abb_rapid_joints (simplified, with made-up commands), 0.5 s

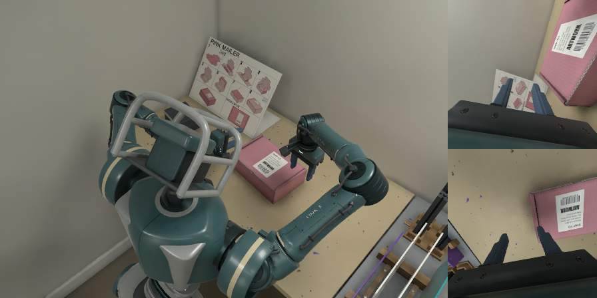R joints 128 22 -127 92 -55 72 65, 480 -116 173, 1 -1 -100, 21 98 -1, 60. L joints 94 54 -116 140 -11 -76 15, 477 147 178, 97 -18 -16, -16 3 -99, 40. Torso joints 369. Base. Camera -306 -407 1089, 55 43 -71, 63 -78 1
T_ROB_R: MoveAbsJ [127.8,22.3,-127.3,92.3,-55.1,71.6,64.5], v10, fine, tool0;
T_ROB_R: g_MoveTo 59.5;
T_ROB_L: MoveAbsJ [94.2,54.2,-116.0,140.4,-10.6,-75.6,14.6], v10, fine, tool0;
T_ROB_L: g_MoveTo 39.7;
Set_torso [369.2];
Set_base [0.0,0.0,0.0];

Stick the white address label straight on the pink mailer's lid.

T_ROB_R: MoveAbsJ [126.1,17.7,-125.9,90.4,-54.5,70.7,67.8], v80, fine, tool0;
T_ROB_R: g_MoveTo 30.5;
T_ROB_L: MoveAbsJ [94.0,54.0,-116.0,140.3,-10.7,-75.8,14.7], v10, fine, tool0;
Set_base [-0.1,0.2,0.0];
